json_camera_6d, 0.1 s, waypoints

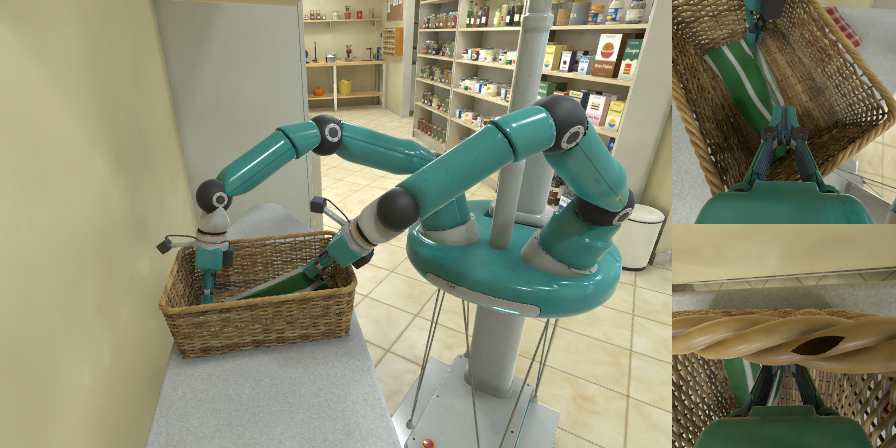R -276 170 860, -12 97 20, -16 -22 96, 3. L -46 88 800, -64 48 59, 37 -48 79, 2. Camera 1426, -3 -90 -43
{"right": {"position": [-0.276, 0.170, 0.860], "rotation": [-0.979, -0.087, -0.183, -0.160, -0.223, 0.961], "gripper": 0.003}, "left": {"position": [-0.046, 0.088, 0.800], "rotation": [-0.669, -0.732, -0.130, 0.371, -0.481, 0.794], "gripper": 0.002}}

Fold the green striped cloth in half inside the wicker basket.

{"right": {"position": [-0.277, 0.172, 0.859], "rotation": [-0.979, -0.091, -0.184, -0.160, -0.226, 0.961], "gripper": 0.006}, "left": {"position": [-0.045, 0.087, 0.799], "rotation": [-0.668, -0.733, -0.129, 0.373, -0.480, 0.794], "gripper": 0.000}}
